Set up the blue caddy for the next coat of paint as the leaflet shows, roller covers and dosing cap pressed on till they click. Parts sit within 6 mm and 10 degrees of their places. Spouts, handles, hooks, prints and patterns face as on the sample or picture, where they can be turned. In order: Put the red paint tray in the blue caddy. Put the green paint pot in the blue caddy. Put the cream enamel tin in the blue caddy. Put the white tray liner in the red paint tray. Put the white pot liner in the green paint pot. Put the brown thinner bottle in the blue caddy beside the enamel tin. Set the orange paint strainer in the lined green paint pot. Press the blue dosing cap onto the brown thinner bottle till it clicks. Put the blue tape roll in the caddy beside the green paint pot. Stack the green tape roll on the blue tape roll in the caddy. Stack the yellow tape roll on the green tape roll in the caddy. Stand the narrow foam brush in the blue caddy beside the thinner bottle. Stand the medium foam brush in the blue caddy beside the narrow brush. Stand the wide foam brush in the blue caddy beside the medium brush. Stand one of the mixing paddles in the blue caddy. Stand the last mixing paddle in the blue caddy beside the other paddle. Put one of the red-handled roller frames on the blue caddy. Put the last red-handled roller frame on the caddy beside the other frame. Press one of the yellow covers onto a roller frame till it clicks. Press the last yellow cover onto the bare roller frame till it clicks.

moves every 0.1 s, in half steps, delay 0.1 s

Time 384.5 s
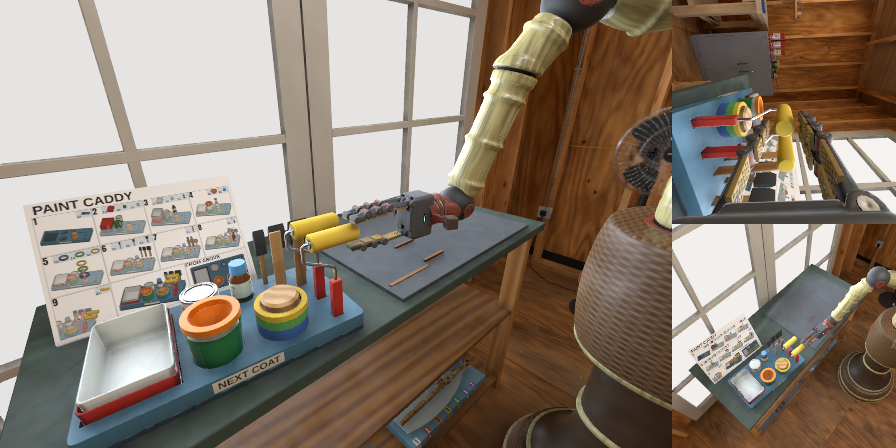C522 R512557381415500448500400501046e611460409

R554482534500502498540
R553474530500500498540
R555466532500498502540
R556464534500498502540
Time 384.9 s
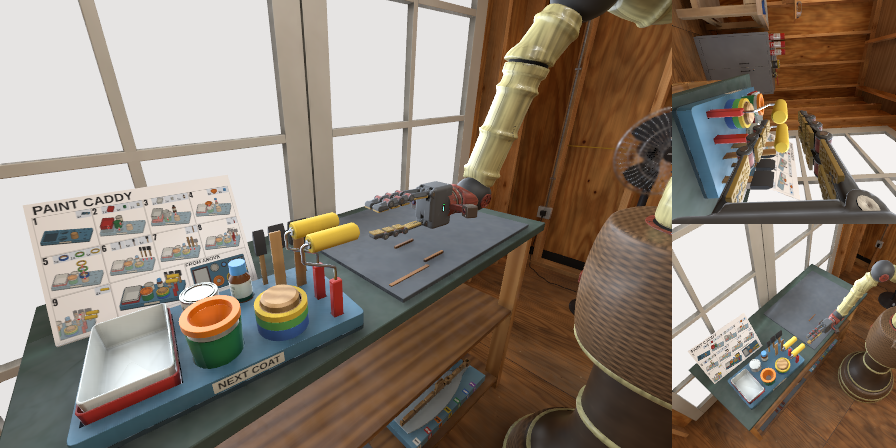C522 R525553389414501448499400501048e619454415

R547470529500498502540
R533476520500498502535
R520488510
R511490504
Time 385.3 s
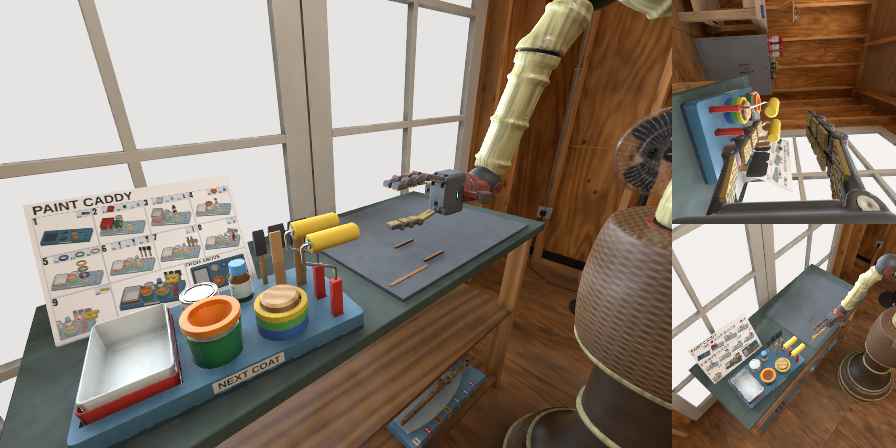C522 R532548394415500447500400501081e624450418

hold
hold
hold
hold
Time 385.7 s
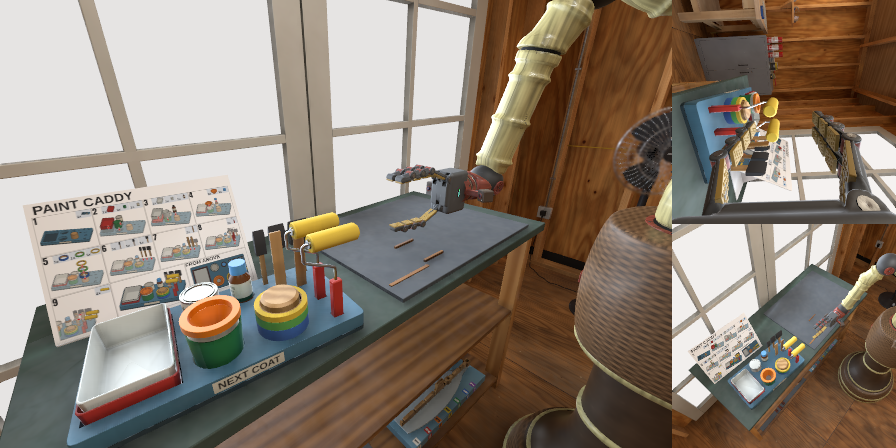C522 R532548394415500447500400501090e625450418

hold
hold
hold
hold
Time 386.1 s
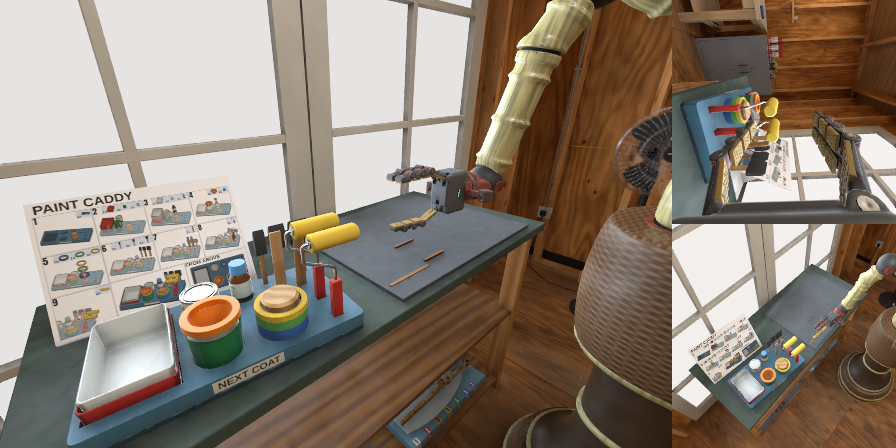C522 R532548394415500447500400501090e625450418

hold
hold
hold
hold
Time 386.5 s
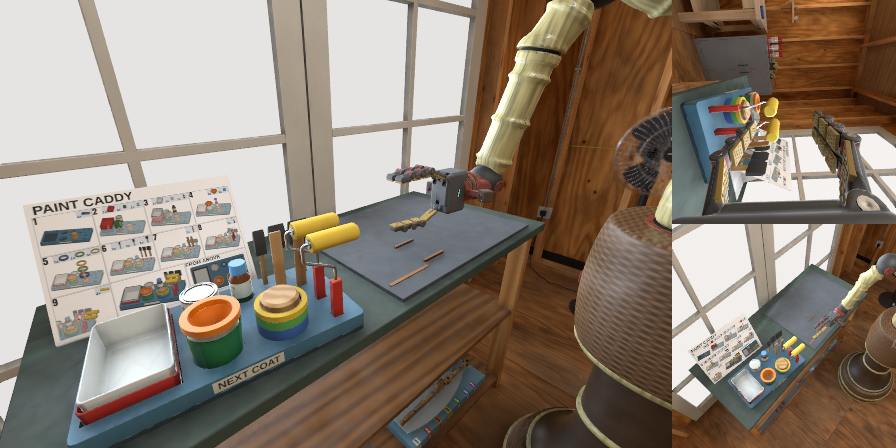C522 R532548394415500447500400501090e625450418

done
